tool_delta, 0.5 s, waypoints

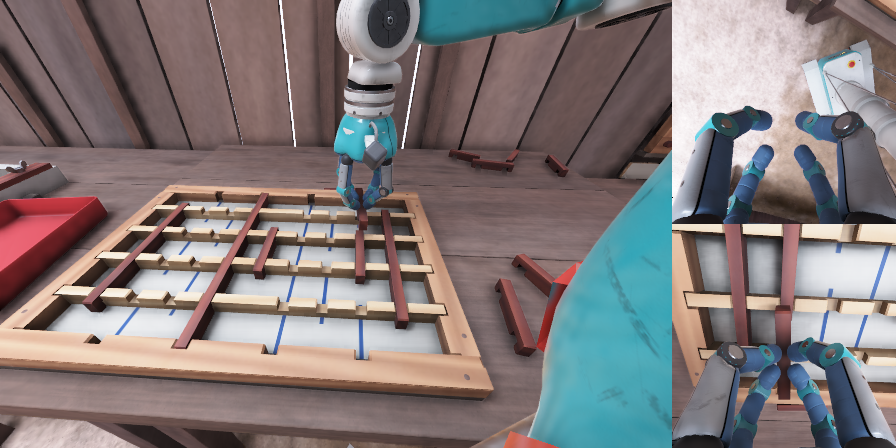R 40 205 327, 0 100 0, -70 0 71, 12, tips 0 -12 122, 13 0 122, 0 14 122, -14 0 123. L -435 50 -65, 1 100 -1, 39 0 92, 31, tips 0 22 123, 22 0 123, 0 -22 123, -22 0 123. Base. Head -43 38. Camera 277, 0 61 79, 100 0 0

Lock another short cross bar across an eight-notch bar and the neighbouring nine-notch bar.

R538527507500501504488t500522484i468500473m500468474r533500473 L500500500500500500501t500501499i500500500m500500500r500500500 B500500500
